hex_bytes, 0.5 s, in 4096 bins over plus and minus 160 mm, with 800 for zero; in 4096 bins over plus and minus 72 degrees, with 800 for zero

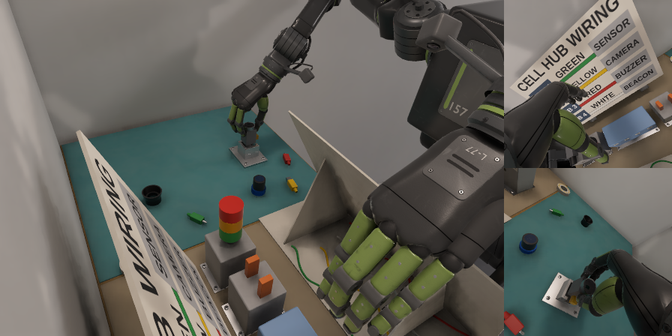R 21 503 758, -1 100 1, -87 0 -49, 24, tips 15 27 124, 24 66 125, 6 66 125, -10 42 56, -22 41 51. L 133 266 191, 0 100 0, 87 0 50, 96, tips 15 12 123, 21 -106 124, 4 -106 125, -13 -107 122, -28 -104 102. Base. Camera 588, 4 64 77, 100 -6 0

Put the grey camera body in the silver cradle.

8037FF8547FD7EC800E79800800800800800800800800800800800800800800800800800800800800800000800800800800800800800800800800800800800800800800800800
